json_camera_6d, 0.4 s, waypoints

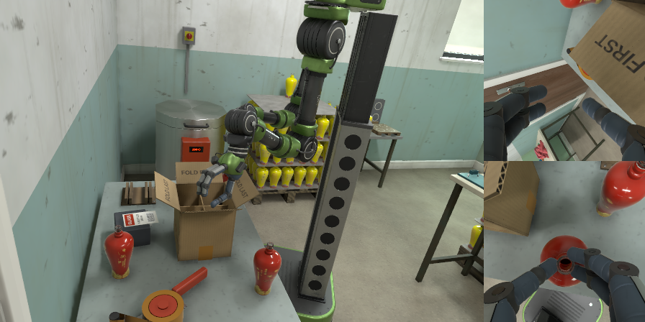R -55 30 1357, -45 87 18, -49 -41 77, 10, tips 0 -15 145, 12 12 146, -12 13 146. L -91 100 935, -55 75 -36, 47 63 62, 40, tips 0 29 145, 12 -28 146, -12 -28 146. Base. Camera 785, 11 -90 -41
{"right": {"position": [-0.055, 0.030, 1.357], "rotation": [-0.748, -0.261, -0.611, -0.487, -0.410, 0.771], "gripper": 0.010, "thumb": [0.000, -0.015, 0.145], "index": [0.012, 0.012, 0.146], "middle": [-0.012, 0.013, 0.146]}, "left": {"position": [-0.091, 0.100, 0.935], "rotation": [-0.695, -0.170, 0.699, 0.466, 0.634, 0.618], "gripper": 0.040, "thumb": [0.000, 0.029, 0.145], "index": [0.012, -0.028, 0.146], "middle": [-0.012, -0.028, 0.146]}, "base": [0.000, 0.000, 0.000]}

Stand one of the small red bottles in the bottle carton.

{"right": {"position": [-0.012, -0.092, 1.277], "rotation": [-0.747, -0.262, -0.611, -0.487, -0.410, 0.771], "gripper": 0.000, "thumb": [0.000, 0.004, 0.136], "index": [0.012, -0.003, 0.139], "middle": [-0.012, -0.003, 0.139]}, "left": {"position": [-0.043, 0.123, 0.913], "rotation": [-0.943, -0.222, 0.248, 0.107, 0.504, 0.857], "gripper": 0.041, "thumb": [0.000, 0.030, 0.145], "index": [0.012, -0.028, 0.146], "middle": [-0.012, -0.028, 0.146]}, "base": [0.000, 0.000, 0.000]}
